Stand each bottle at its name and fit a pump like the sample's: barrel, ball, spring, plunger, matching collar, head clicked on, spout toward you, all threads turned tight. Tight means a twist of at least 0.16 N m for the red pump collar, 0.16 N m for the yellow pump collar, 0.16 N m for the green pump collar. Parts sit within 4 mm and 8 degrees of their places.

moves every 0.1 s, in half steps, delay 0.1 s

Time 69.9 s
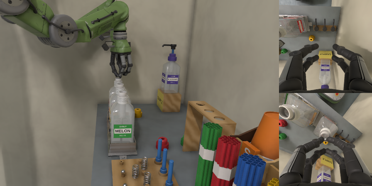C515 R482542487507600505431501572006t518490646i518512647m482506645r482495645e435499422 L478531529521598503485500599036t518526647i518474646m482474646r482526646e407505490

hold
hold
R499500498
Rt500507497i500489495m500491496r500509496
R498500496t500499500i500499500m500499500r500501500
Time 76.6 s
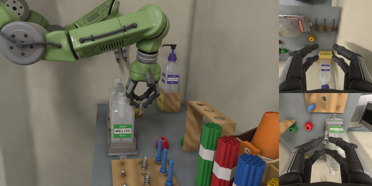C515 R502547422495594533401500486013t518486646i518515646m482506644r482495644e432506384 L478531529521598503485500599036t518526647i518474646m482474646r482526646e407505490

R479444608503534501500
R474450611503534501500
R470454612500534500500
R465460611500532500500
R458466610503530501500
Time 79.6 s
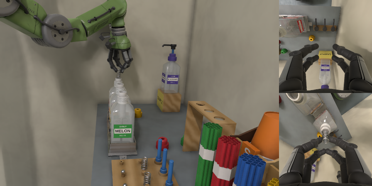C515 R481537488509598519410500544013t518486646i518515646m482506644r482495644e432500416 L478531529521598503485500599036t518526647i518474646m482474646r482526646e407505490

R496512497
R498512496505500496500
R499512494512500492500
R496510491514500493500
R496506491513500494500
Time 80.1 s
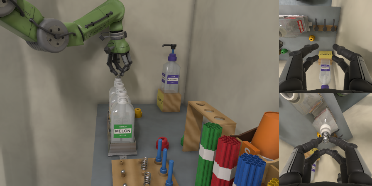C515 R481541487513596525410500544013t518486646i518515646m482506644r482495644e429504412 L478531529521598503485500599036t518526647i518474646m482474646r482526646e407505490

R496502493509500496500
hold
hold
hold
hold
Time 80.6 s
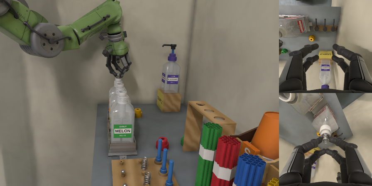C515 R481541487514595529410500544013t518486646i518515646m482506644r482495644e428506410 L478531529521598503485500599036t518526647i518474646m482474646r482526646e407505490

R499496498t500506497i500491497m500493497r500507497
Rt500499500i500499500m500499500r500501500
R498496496i500501500m500501500r500499500
Rt500499500i500502500m500502500r500499500
Rt500499500i500502500m500502500r500498500
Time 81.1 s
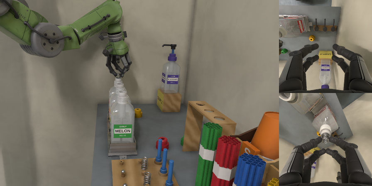C515 R481541487514595529410500544017t518484646i518517646m482508644r482493644e428506410 L478531529521598503485500599036t518526647i518474646m482474646r482526646e407505490

Rt500498500i500502500m500502500r500497500
Rt500493500i500507500m500511501r500488501
R498496496t500494500i500506500m500512501r500487501
R498484496i500503500m500511501r500489501
R502470490t500503500i500497500m500502501r500498501
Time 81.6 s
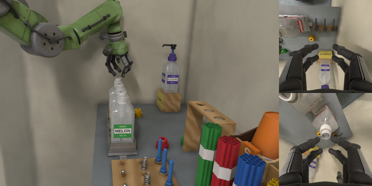C515 R481539487514595529410500544030t518477646i518523646m482519645r482481645e428506410 L478531529521598503485500599036t518526647i518474646m482474646r482526646e407505490

R512464470498500501500m500499501r500501501
R524466444i500496500
R538472415498498501500m500498500r500503500
R548480392496498502500t500506498i500491497m500491497r500509497
R550490380495498503500t500501500i500499500m500498500r500502500
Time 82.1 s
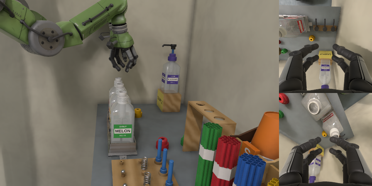C515 R488532470513595528410500543019t518482646i518518646m482516646r482484646e431505403 L478531529521598503485500599036t518526647i518474646m482474646r482526646e407505490

R550498378495496503500t500505499i500493498m500492498r500507498
R546510375495496503500t500497502i500503502m500505502r500495502
R542520375494498501500
R533532381494498501500t500497501
R526540385494496501500
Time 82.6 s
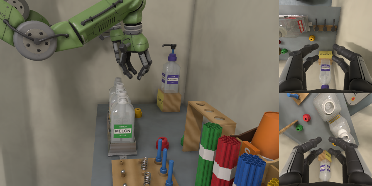C515 R500535438511596524409500541019t518482647i518517647m482517647r482483647e431506390 L478531529521598503485500599036t518526647i518474646m482474646r482526646e407505490

R517552389495496503500m500501500r500499500
R511560395495498503500
R500570400494498501500
R493578403494498501500
R482586409494498501500
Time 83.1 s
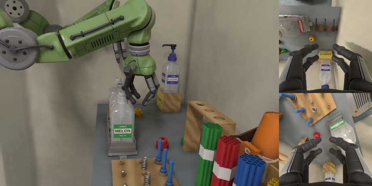C515 R503553410508598520407500538020t518482647i518518647m482518647r482482647e425511381 L478531529521598503485500599036t518526647i518474646m482474646r482526646e407505490

R476592414494498501500
R470598419494498501500
R466598425
R468582440497498499500
R474560455497498499500
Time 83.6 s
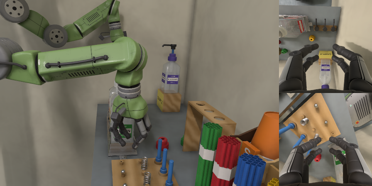C515 R495577390506598517407500536020t518482647i518518647m482518647r482482647e414517376 L478531529521598503485500599036t518526647i518474646m482474646r482526646e407505490

R484532477
R492510493
hold
hold
hold
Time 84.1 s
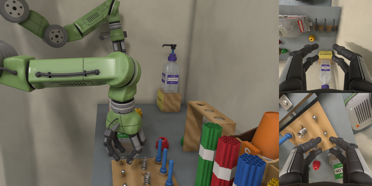C515 R493582387507598516407500536020t518482647i518518647m482518647r482482647e412518376 L478531529521598503485500599036t518526647i518474646m482474646r482526646e407505490

hold
hold
R500500500
hold
R498498501
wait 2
R498518501
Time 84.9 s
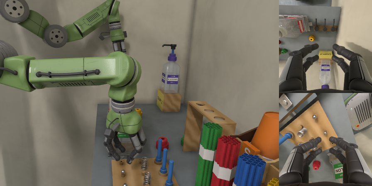C515 R493582387507598516407500536020t518482647i518518647m482518647r482482647e412518376 L478531529521598503485500599036t518526647i518474646m482474646r482526646e407505490

R498538501t500503500i500497500m500497500r500503500
R498546501t500505500i500495500m500495500r500505500
R500542500500502500500t500505500i500495500m500495500r500505500
R497526499t500505500i500495500m500495500r500505500
Rt500503500i500495500m500495500r500505500
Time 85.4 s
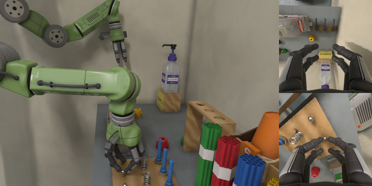C515 R494591387506598516407500536010t518487647i518513647m482513647r482487647e413519376 L478531529521598503485500599036t518526647i518474646m482474646r482526646e407505490

Rt500500499i500495500m500495500r500505500
Ri500500499m500495500r500506500
R497500499m500494500r500506500
Ri500497499m500498499r500502499
Rt500506498i500489496m500492496r500507496
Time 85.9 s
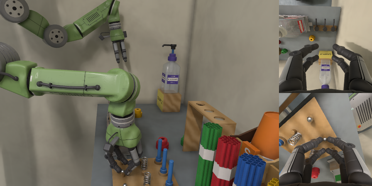C515 R493592387506598516407500536010t518486646i518512646m482507647r482493647e413519376 L478531529521598503485500599036t518526647i518474646m482474646r482526646e407505490

Rt500511496i500481493m500486492r500514492
R500488500t500515494i500479490m500482490r500518490
R500468500i500480491
R504444509
R514422524
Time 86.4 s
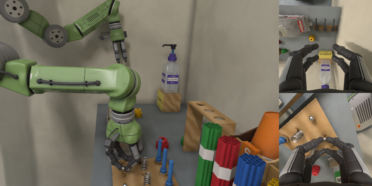C515 R494585388507598516407500536006t518487646i518509646m482505645r482495645e413518376 L478531529521598503485500599036t518526647i518474646m482474646r482526646e407505490

R525406541500506500500
R532398558500518500500
R533398573501528502500
R530402581501534502500
R524410586500536500500
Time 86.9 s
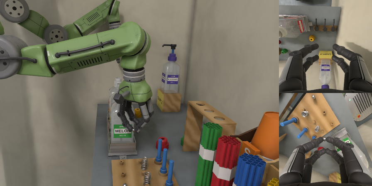C515 R502560404509599514415500553006t518487646i518509646m482505645r482495645e422514380 L478531529521598503485500599036t518526647i518474646m482474646r482526646e407505490

R516416592500534500500
R504426596501530502500
R491438600503524501500
R474456602502514499500
R459472607
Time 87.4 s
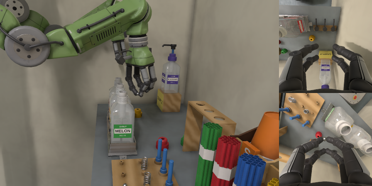C515 R502542430513599511431501572006t518487646i518509646m482505645r482495645e430508390 L478531529521598503485500599036t518526647i518474646m482474646r482526646e407505490

R445486607
R436498602
R441506589
R454506569
R470506544
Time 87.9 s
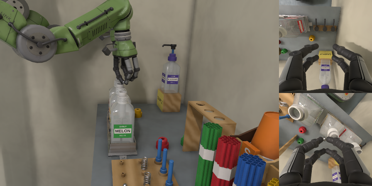C515 R488541456513599511431501572006t518487646i518509646m482505645r482495645e428508399 L478531529521598503485500599036t518526647i518474646m482474646r482526646e407505490

R486502518
hold
hold
hold
hold
